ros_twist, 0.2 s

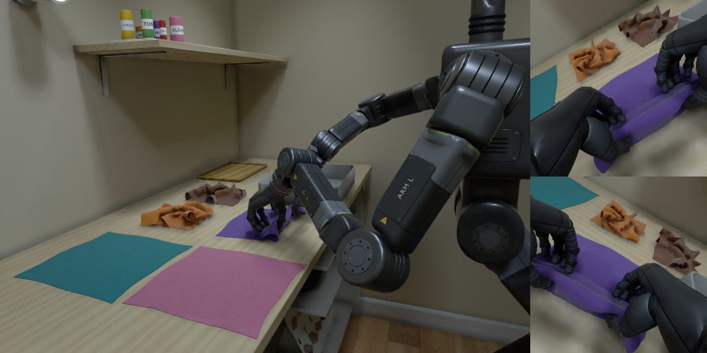R 469 -62 826, -2 26 -97, 100 10 0, 28, tips 16 24 124, 21 66 125, 4 69 126, -12 69 122, -28 64 109. L 465 50 825, -2 -26 -97, -100 8 0, 26, tips 15 -23 124, 21 -62 126, 4 -67 125, -13 -65 122, -28 -61 109. Base. Camera 78 939 1191, 40 -89 -24, -91 -41 -2

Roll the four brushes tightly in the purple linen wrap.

right_twist: {linear: {x: 0.005, y: 0.000, z: 0.005}, angular: {x: 0.00, y: 0.33, z: 0.00}}
right_gripper: {position: 0.027}
right_thumb: {thumb_x: 0.000, thumb_y: 0.000, thumb_z: 0.000}
right_index: {index_x: 0.000, index_y: 0.000, index_z: 0.000}
right_middle: {middle_x: 0.000, middle_y: 0.000, middle_z: 0.000}
right_ring: {ring_x: 0.000, ring_y: 0.000, ring_z: 0.000}
right_little: {little_x: 0.000, little_y: 0.000, little_z: 0.000}
left_twist: {linear: {x: 0.005, y: 0.000, z: 0.001}, angular: {x: 0.00, y: 0.33, z: 0.00}}
left_gripper: {position: 0.024}
left_thumb: {thumb_x: 0.000, thumb_y: 0.000, thumb_z: 0.000}
left_index: {index_x: 0.000, index_y: 0.000, index_z: 0.000}
left_middle: {middle_x: 0.000, middle_y: 0.000, middle_z: 0.000}
left_ring: {ring_x: 0.000, ring_y: 0.000, ring_z: 0.000}
left_little: {little_x: 0.000, little_y: 0.000, little_z: 0.000}
cmd_vel: {linear: {x: 0.000, y: 0.000}, angular: {z: 0.00}}
